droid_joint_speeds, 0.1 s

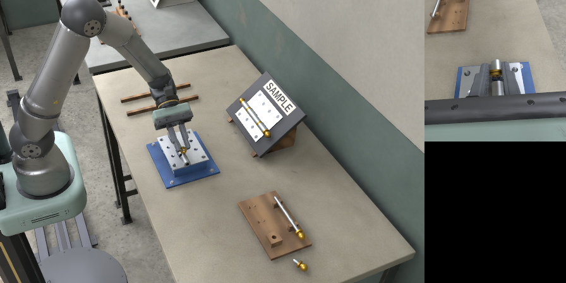R joints 9 25 25 127 111 -76 152, 433 -101 89, 2 -85 -53, -100 -3 0, 19. Torso joints 466. Base. Camera 133 -1073 1037, 28 68 -68, 93 -37 1

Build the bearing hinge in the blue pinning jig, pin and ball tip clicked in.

[-0.01, 0.03, 0.00, -0.03, 0.00, -0.02, 0.00, 1.00, 0.000, 0.000, 0.000, 0.00]
